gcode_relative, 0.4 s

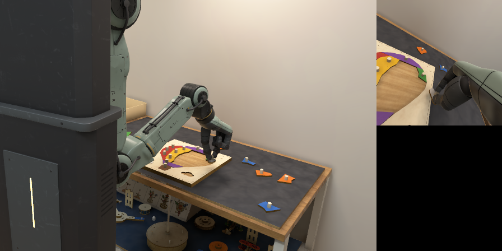R 478 -170 84, 0 -1 -100, 87 -50 0, 0, tips 19 42 148, 22 69 150, 8 54 78, -13 50 69. Base. Camera -655 -477 579, 89 32 -32, 36 -93 8

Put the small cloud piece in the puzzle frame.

G91 G1 X-34.9 Y28.9 Z0.3 A0.1 B0.0 C28.4 S0.1
